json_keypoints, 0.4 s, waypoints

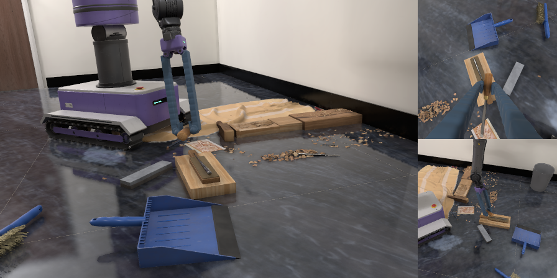R 632 -319 157, 20 -16 -97, -94 -29 -15, 30. Camera 1318 -1278 472, -51 81 -29, 86 51 -6
{"arm": {"points": [607.5, -299.4, 273.0, 655.5, -311.6, 160.9, 608.5, -326.3, 153.4]}}

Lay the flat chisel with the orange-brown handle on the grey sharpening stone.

{"arm": {"points": [546.9, -428.2, 257.7, 557.8, -457.5, 141.5, 537.8, -457.1, 141.2]}}
